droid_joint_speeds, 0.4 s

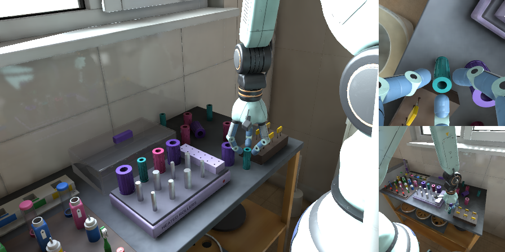R joints 23 30 129 12 14 -37, 321 -149 828, 0 0 -100, 100 4 0, 29, tips 0 -23 146, 19 11 146, -19 11 146. Torso joints 283. Base. Camera -95 445 1272, 66 -60 -46, -69 -72 -5

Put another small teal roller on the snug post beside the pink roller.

[-0.01, 0.05, -0.01, 0.04, -0.04, -0.03, 0.88, 0.000, 0.012, 0.001, -0.011, -0.007, 0.001, 0.011, -0.006, 0.001, 0.000, 0.000, 0.000, 0.000]
